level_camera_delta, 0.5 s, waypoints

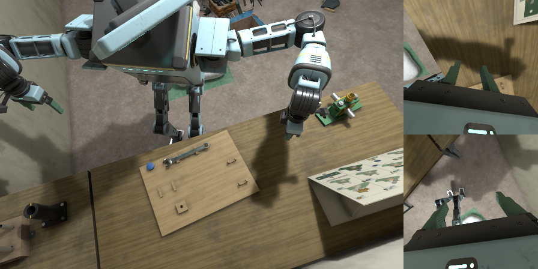R -648 726 461, 0 100 0, -99 0 16, 110. L 259 825 381, 2 100 0, -21 0 -98, 46. Base. Camera 973, -7 91 42, 100 8 0

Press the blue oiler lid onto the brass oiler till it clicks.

R500500500 L308519436500570500500 B500500500
